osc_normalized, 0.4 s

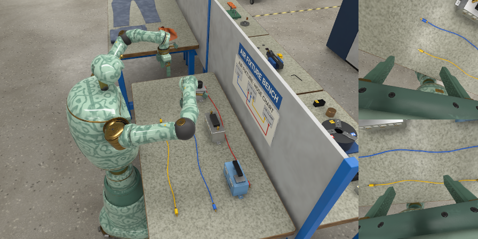R 430 -139 302, 0 -1 -100, -3 -100 1, 101. L 426 223 377, 1 0 -100, 3 -100 0, 95. Base. Camera 26 -1122 1281, 24 69 -69, 93 -36 -3

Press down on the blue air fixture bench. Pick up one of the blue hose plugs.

[-0.013, -0.451, -0.279, -0.070, -0.075, -0.473, 0.37, 0.137, -0.028, -0.368, 0.059, -0.074, 0.390, 0.38, 0.000, 0.000, 0.000]
